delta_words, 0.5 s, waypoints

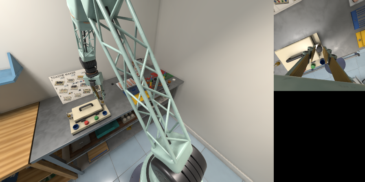R -336 590 613, 0 100 0, 100 0 6, 36. Base. Camera 743, 0 64 76, 100 0 0

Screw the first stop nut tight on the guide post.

R right 0 ccw 34 close 17 B500500500
